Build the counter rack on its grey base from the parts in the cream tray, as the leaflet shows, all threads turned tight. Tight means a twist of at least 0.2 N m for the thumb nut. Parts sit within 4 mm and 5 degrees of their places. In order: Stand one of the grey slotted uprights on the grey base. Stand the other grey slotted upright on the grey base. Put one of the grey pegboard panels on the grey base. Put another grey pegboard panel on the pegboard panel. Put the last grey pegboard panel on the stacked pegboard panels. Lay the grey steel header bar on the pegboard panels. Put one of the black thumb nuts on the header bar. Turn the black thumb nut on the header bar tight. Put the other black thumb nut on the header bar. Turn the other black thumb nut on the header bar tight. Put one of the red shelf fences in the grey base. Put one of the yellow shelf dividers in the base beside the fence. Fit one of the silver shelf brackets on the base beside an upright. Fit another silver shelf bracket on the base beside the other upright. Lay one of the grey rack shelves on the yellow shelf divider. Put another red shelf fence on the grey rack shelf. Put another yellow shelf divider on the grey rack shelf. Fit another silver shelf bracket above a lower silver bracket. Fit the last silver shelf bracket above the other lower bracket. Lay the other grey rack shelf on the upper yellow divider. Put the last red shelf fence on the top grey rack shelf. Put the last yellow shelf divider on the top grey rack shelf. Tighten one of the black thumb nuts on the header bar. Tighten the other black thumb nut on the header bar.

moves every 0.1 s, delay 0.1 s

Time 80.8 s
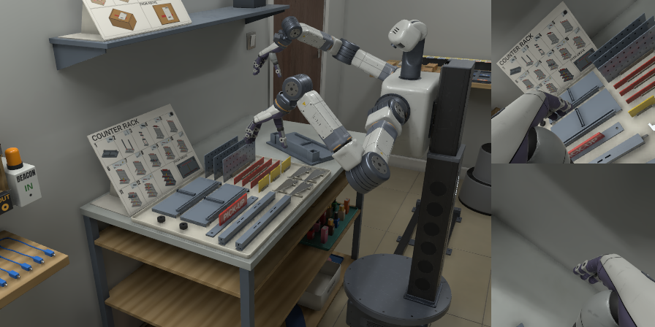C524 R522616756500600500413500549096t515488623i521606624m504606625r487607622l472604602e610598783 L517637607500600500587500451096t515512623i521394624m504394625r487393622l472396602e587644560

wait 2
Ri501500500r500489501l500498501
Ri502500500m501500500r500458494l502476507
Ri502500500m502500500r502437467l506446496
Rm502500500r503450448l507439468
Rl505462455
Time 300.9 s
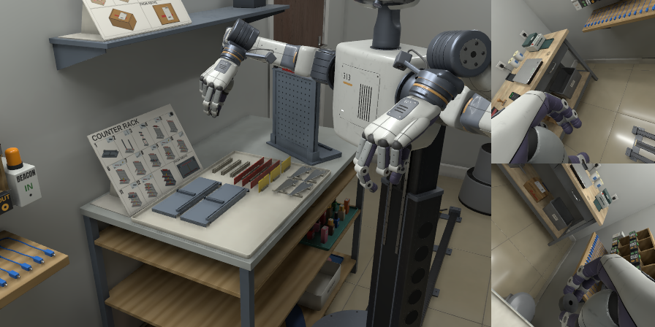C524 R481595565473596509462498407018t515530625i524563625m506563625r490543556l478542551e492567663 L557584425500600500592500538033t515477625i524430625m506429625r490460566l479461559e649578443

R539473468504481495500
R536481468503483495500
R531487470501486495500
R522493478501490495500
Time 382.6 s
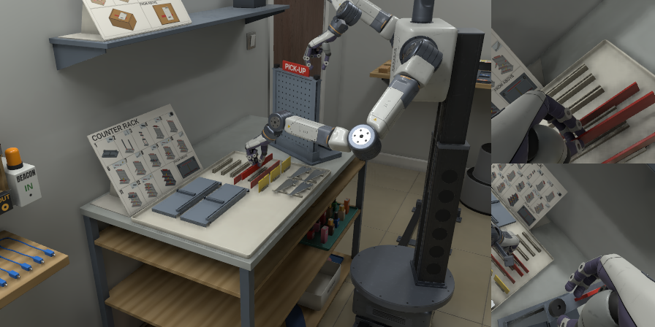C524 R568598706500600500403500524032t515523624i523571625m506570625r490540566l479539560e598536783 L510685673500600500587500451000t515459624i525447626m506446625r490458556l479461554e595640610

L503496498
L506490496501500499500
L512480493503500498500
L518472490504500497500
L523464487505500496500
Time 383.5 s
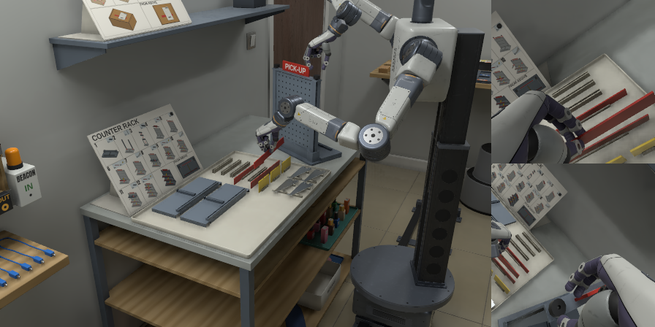C524 R568598706500600500403500524032t515523624i523571625m506570625r490540566l479539560e598536783 L522666667506599509588499452000t515459624i525447626m506446625r490458556l479461554e601635597

L533461480507498493500
L534464479507498493500
L536468477506497492500
L538474475506495491500
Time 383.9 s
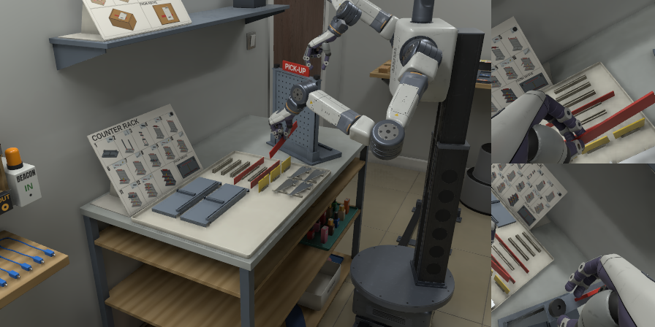C524 R568598706500600500403500524032t515523624i523571625m506570625r490540566l479539560e598536783 L535650659514597518588496453000t515459624i525447626m506446625r490458556l479461554e607628585

L538482473506493491500
L536496472504490491500
L532509473502488491500
L525521479500487492500
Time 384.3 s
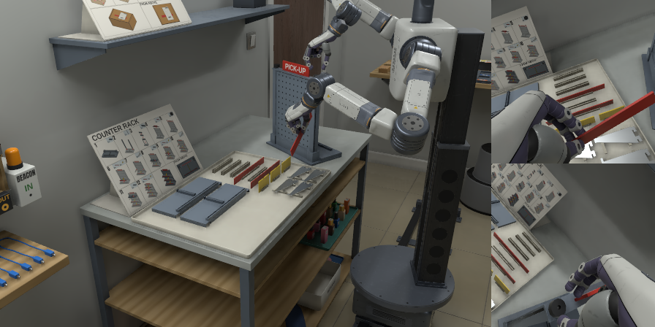C524 R568598706500600500403500524032t515523624i523571625m506570625r490540566l479539560e598536783 L550643649522594527592489461000t515459624i525447626m506446625r490458556l479461554e620618573

L516526484499488493500
L508524490498491495500
L502517494498494497500
L500509497
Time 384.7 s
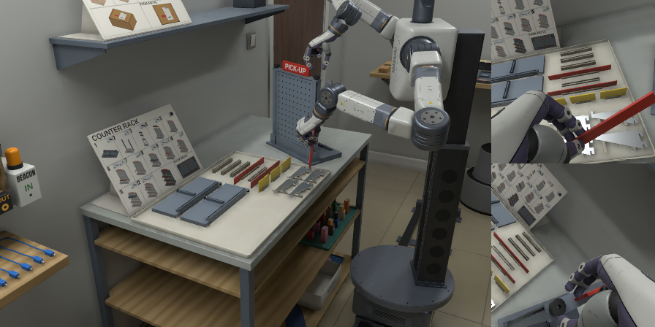C524 R568598706500600500403500524032t515523624i523571625m506570625r490540566l479539560e598536783 L558652643526592530595480476000t515459624i525447626m506446625r490458556l479461554e630614568

hold
hold
hold
R500498500 L500498501
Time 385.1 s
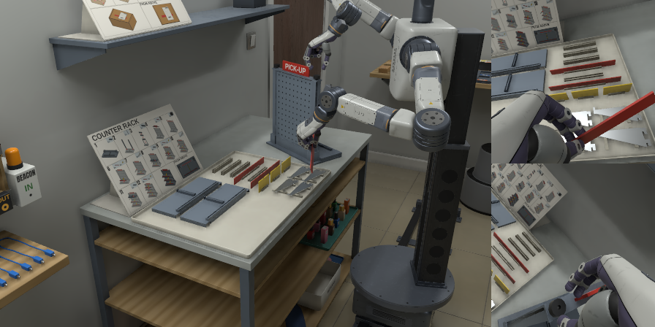C524 R568598706500600500403500524032t515523624i523571625m506570625r490540566l479539560e598536783 L558654642526592530596479479000t515459624i525447626m506446625r490458556l479461554e631615568

R500491500e500492499 L500491500e501491500
R500482500e500482499 L500482500e501482500
R500475500e500475500 L500475500e501474499
R501473500e500475500 L501473500e500474499
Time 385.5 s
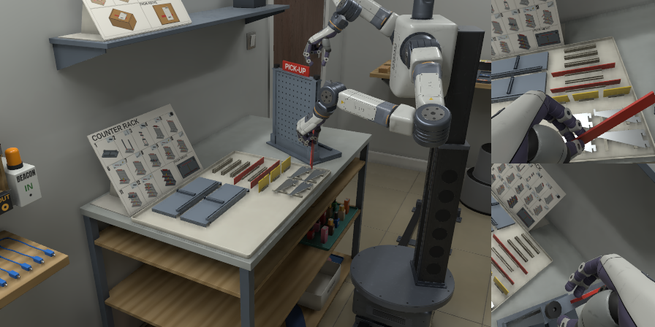C524 R568593706500600500403500524032t515523624i523571625m506570625r490540566l479539560e598533783 L558649642526592530596479479000t515459624i525447626m506446625r490458556l479461554e631611568

R500473500e500475500 L501473500e500474499
R500478500e499477499 L500478500e501477500
R500487500e499483499 L500486500e501484501
R500495500 Le501493500
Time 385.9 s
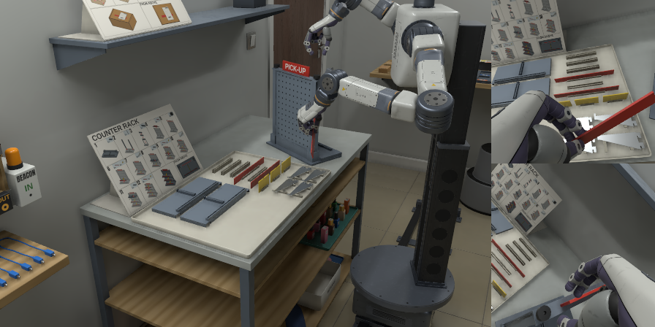C524 R568583706500600500403500524032t515523624i523571625m506570625r490540566l479539560e598523783 L558639642526592530596479479000t515459624i525447626m506446625r490458556l479461554e631601568

hold
L499500500
hold
hold
